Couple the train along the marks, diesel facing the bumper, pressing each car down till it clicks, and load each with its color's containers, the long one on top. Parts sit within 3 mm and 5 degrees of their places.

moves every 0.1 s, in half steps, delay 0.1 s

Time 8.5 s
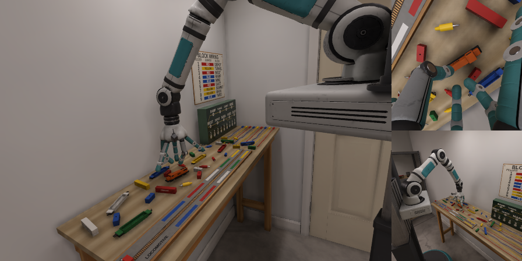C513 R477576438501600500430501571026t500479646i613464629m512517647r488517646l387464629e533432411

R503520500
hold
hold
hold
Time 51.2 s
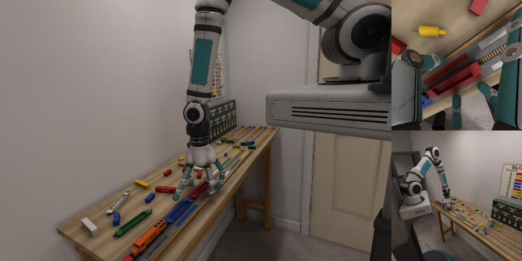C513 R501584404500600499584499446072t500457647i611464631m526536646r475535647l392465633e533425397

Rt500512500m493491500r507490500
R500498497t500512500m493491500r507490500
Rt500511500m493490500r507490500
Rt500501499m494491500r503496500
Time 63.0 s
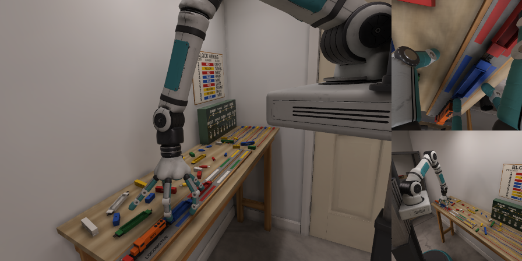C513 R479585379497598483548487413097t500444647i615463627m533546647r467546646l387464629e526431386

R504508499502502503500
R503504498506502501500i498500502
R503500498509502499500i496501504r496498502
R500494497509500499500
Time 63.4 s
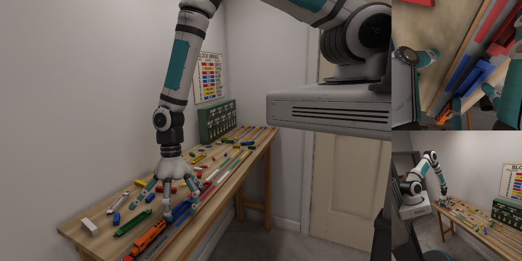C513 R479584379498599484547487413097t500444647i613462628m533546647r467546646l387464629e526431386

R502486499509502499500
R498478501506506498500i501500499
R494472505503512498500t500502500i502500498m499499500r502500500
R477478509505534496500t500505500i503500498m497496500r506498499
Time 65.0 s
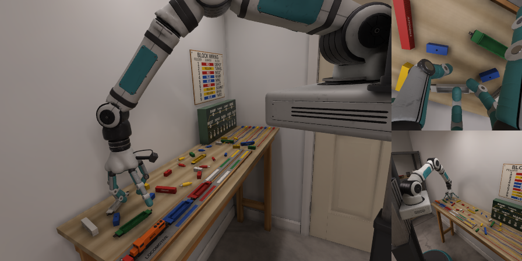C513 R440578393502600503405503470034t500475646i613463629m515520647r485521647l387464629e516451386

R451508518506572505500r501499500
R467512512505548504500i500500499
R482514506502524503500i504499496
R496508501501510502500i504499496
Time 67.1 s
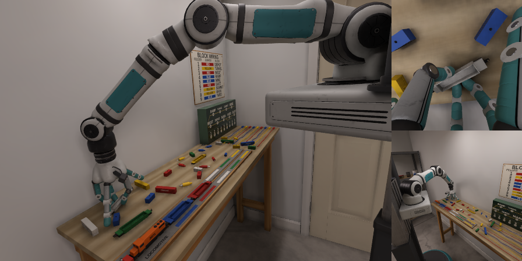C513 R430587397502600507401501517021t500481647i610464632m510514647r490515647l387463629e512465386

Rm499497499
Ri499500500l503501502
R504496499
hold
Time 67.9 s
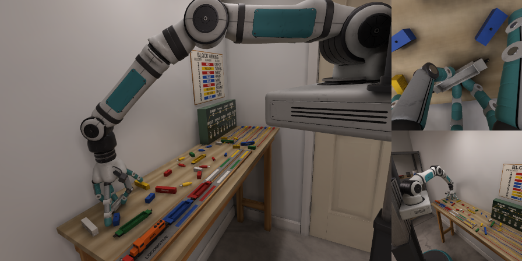C513 R430587397502600507401501517021t500482647i606466636m510515647r489515647l396466636e512465386

R508464501501504502500
R529458509500528503500
R552464517498556504500
R566474524497576507500
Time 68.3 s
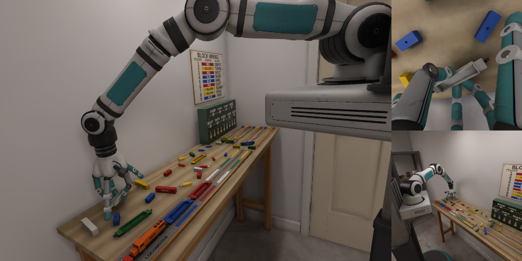C513 R432581397502600507403500525021t500481647i604466637m510515647r489515647l397466637e514458387

R575482525497586507500
R578488525496590505500
R578492525496590505500
R577494528498588504500
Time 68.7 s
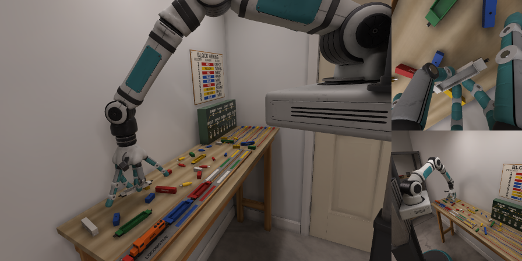C513 R449577403500600504441497581021t500481647i604466637m510515647r489515647l397466637e521440391

R579494527497588502500
R579496527497588502500
R579496527497588502500
R578496525496588501500
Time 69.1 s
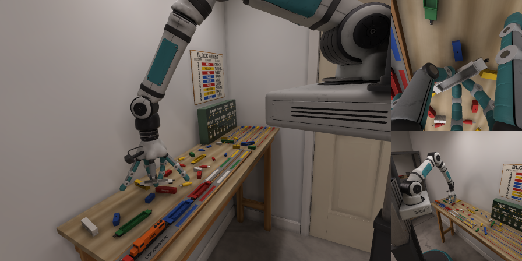C513 R463577408499600502494498600021t500481647i604466637m510515647r489515647l397466637e526434395

R580496526496588501500
R580498526496588501500
R579498527496588501500t500504498m500497499r500497499
R579500527496588501500
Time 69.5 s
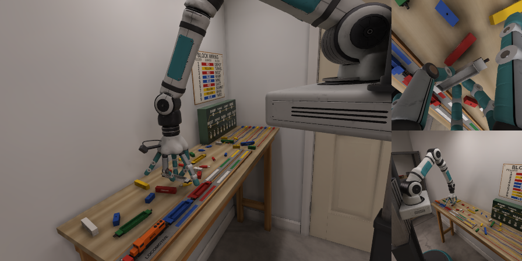C513 R480577414499600499556501583021t500481647i604466637m510515647r489515647l397466637e532427400

R578500525497588500500
R578500525496588498500
R578500525494588499500
R578502525493588497500
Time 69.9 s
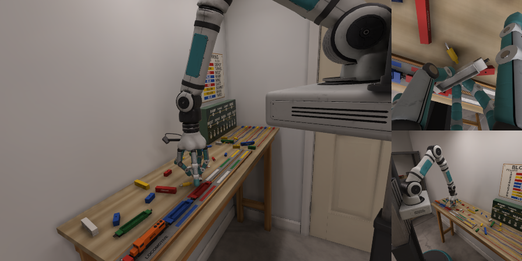C513 R496577420497600497595503532021t500482647i604466637m511514647r489515647l397466637e538422405

R576502527495588496500
R571506523495582496500
R563510519495572496500
R542514514498548497500
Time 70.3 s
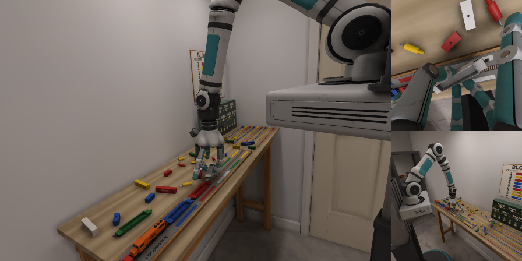C513 R513578426496600494593501462021t500482647i604466637m511514647r489515647l397466637e545419413

R525518507499524498500
R511512502500508500500
hold
R503498500
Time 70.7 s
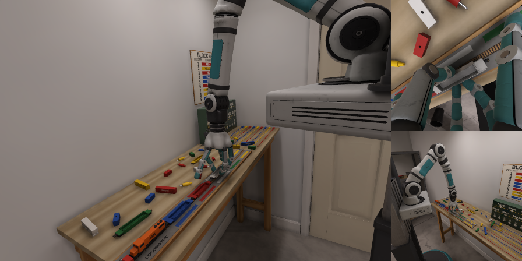C513 R517581427496600494585500447021t500482647i604466637m511514647r489515647l397466637e544421415

hold
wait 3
R502500499
hold
hold
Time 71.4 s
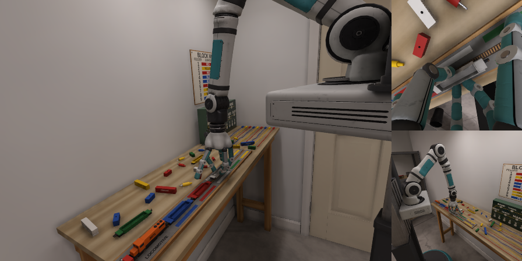C513 R517582427496600494585500447021t500482647i604466637m511514647r489515647l397466637e544421415

hold
R501500502501502502500
R500502503
R501504502500502500500
R503504500
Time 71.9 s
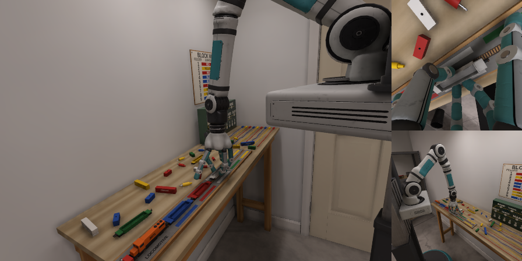C513 R517582427496600494584500446021t500482647i604466637m511514647r489515647l397466637e544422415

R503504500
R503504500
R502504499
R503502498t500503499i503499498r501498499
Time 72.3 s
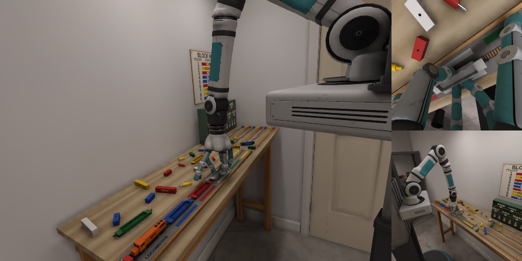C513 R517583428496600494584500446021t500482647i604466637m511515647r489515647l397466637e543423416

Rt500501500i501500499m500499500r500499500
Rt500499500i499500500m500501500r500501500
R503500500i499500501r499501500
Rt500499500m501501500r499501500
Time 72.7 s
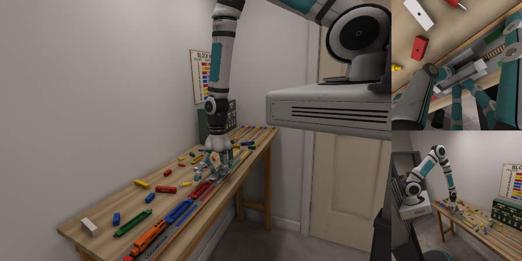C513 R517584427496600494584500446022t500480647i604466637m511515647r489515647l397466637e543423416

Rt500499500m501501500r499501500
Rt500497500m503503500r498503500
Rt500494500i503499498m506507500r496505500l497499498
Rt500491500i506498495m509511500r494508500l494498495
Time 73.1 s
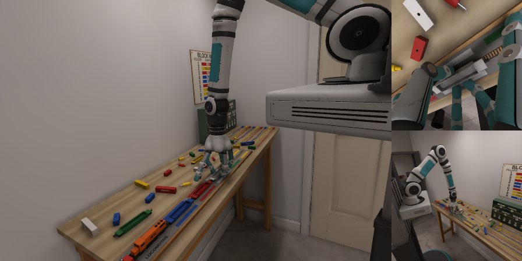C513 R517584427496600494584500446026t500478647i604466637m512516647r488517647l397466637e543423416

Rt500490499m511514499r493509500l493498494
Rt500489499m511515499r493510500l494498495
Rt500489499i504499496m512516498r493510500l496499496
Rt500489500i503499497m506509500r493510500
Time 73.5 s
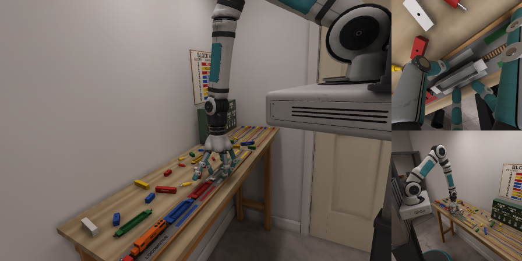C513 R517584427496600494584500446055t500466646i609464632m523531646r480527647l389464631e543423416

Rt500489500i503499497m504505501r493510500l499500499
Rt500489501m503504502r493510500
Rt500488500i504499496m504506501r493510500l498499498
Rt500489500m505507500r494509500l496499496
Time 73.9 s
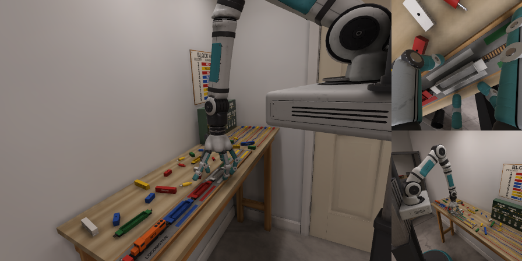C513 R517584427496600494584500446083t500451647i610464632m529540647r471540647l390464632e543423416

Rt500493500m504506500
hold
Rr499501500
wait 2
R502480499
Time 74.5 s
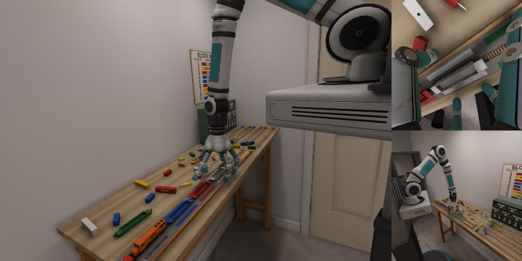C513 R517584427496600494584500446096t500444647i610464632m533546647r467545647l389464631e543423416

R502464496500490503500
R499464488501456504500
R495474479504422505500
R491484474505402506500
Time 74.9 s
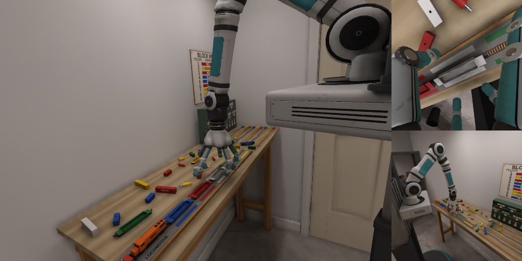C513 R517579426495600494591502457097t500444647i610464632m533546647r467545647l389464631e546419414

R492490471506394508500
R492494471506392508500
R491496470506390508500
R491496470506388508500
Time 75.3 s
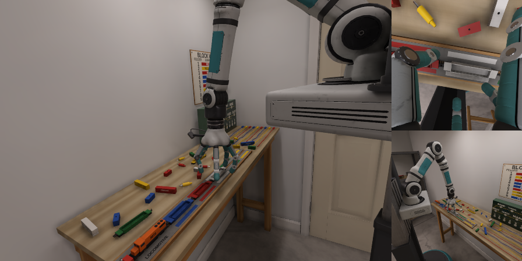C513 R514576421495600495595507531097t500444647i610464632m533546647r467545647l389464631e545417409

R491496470506386508500
R491498470506386508500
R489498468507388507500
R489500468509388509500
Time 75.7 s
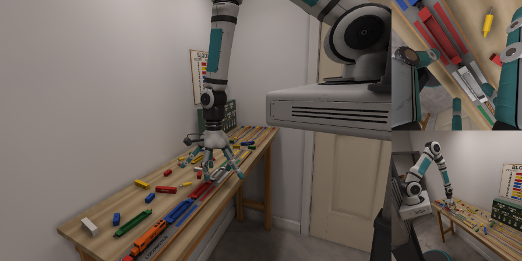C513 R512576414494600494540508591097t500444647i610464632m533546647r467545647l389464631e544416405

R491500470509388509500
R491500470507388507500
R491500470507388507500
R491502470507390507500
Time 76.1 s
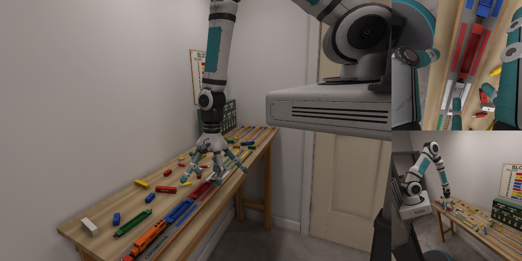C513 R509576408493600495460501592097t500444647i610464632m533546647r467545647l389464631e542416400

R492504471509392506500
R493508473509396506500
R492512476507406507500
R496516484506436505500
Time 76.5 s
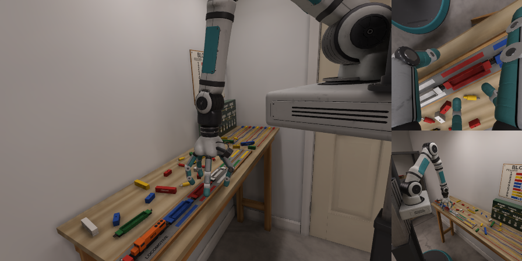C513 R507578401492600496407494535097t500444647i610464632m533546647r467545647l389464631e540417396

R500518493504468502500
R503514498
R503504500500498500500
hold
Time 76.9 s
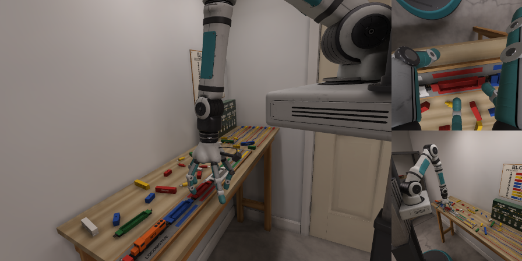C513 R506581399492600496400492505097t500444647i610464632m533546647r467545647l389464631e536420396

hold
hold
hold
R504504499498500501500
R504510499497500502500
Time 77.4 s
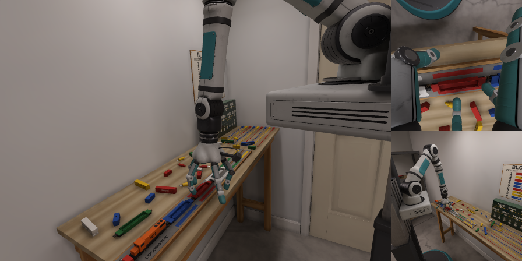C513 R505581399492600496400492505097t500444647i610464632m533546647r467545647l389464631e536421396

R504510502497500502500
R502508503497500502500
R503508500497500502500
R503506498495500504500
